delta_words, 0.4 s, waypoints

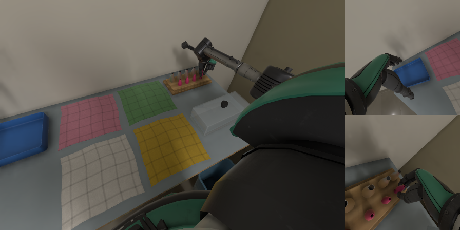R 190 472 687, 1 100 3, 59 -3 81, 12, tips 15 33 125, 24 63 126, 6 57 125, -10 42 58, -22 41 53. L -497 212 204, 0 100 0, 58 0 -81, 96, tips 15 12 123, 21 -106 124, 4 -106 125, -13 -107 122, -28 -104 102. Base. Head -36 49. Camera 536, 3 78 62, 100 -4 0

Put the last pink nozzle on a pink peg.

R right 1 down 14 near 1 tipaway 1 close 12t501508498i499492498m500499499r500500500l500500500 L right 0 B500500500
